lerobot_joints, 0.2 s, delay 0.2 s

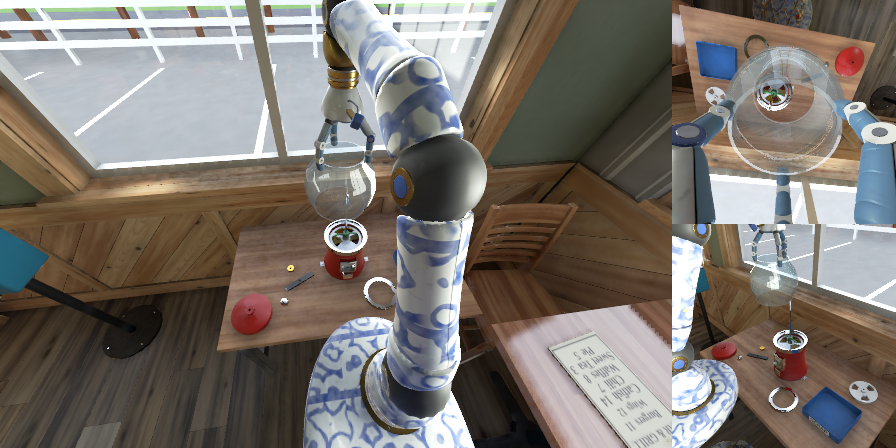R joints 1 19 14 58 -4 103 -57, 504 70 586, 0 1 -100, 35 94 1, 115, tips 0 -67 148, 59 33 147, -54 30 147. Torso joints 581. Base. Head -7 49. Camera 18 142 882, 66 -8 -75, -12 -99 0
{"j1.pos": 0.5, "j2.pos": 19.2, "j3.pos": 14.1, "j4.pos": 57.8, "j5.pos": -4.0, "j6.pos": 103.4, "j7.pos": -57.4, "grip.pos": 81, "thumb_x.pos": 0.0, "thumb_y.pos": -66.7, "thumb_z.pos": 148.1, "index_x.pos": 59.1, "index_y.pos": 33.3, "index_z.pos": 147.1, "middle_x.pos": -54.4, "middle_y.pos": 29.9, "middle_z.pos": 147.4, "t1.pos": 580.5, "forward.pos": 0.0, "left.pos": 0.0, "turn_left.pos": 0.0, "pan.pos": -7.0, "tilt.pos": 48.6}

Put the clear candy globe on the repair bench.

{"j1.pos": -1.2, "j2.pos": 6.2, "j3.pos": 16.9, "j4.pos": 83.4, "j5.pos": -1.1, "j6.pos": 90.8, "j7.pos": -58.8, "grip.pos": 70, "thumb_x.pos": 0.0, "thumb_y.pos": -40.6, "thumb_z.pos": 148.2, "index_x.pos": 18.0, "index_y.pos": 10.9, "index_z.pos": 142.7, "middle_x.pos": -14.4, "middle_y.pos": 12.9, "middle_z.pos": 141.4, "t1.pos": 580.6, "forward.pos": 0.0, "left.pos": -0.1, "turn_left.pos": 0.0, "pan.pos": -7.0, "tilt.pos": 48.6}
